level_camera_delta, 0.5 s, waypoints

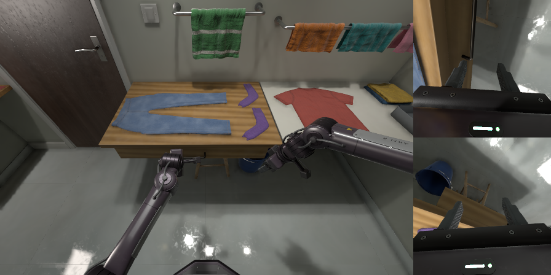R 255 602 388, -17 95 28, -77 5 -64, 71. L -124 671 441, -1 84 55, 3 55 -84, 55. Base. Head 0 48. Camera 1428, 0 74 67, 100 0 0

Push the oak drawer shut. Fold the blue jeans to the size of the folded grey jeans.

R519506507502493500493 L444477481476498499500 B500500500
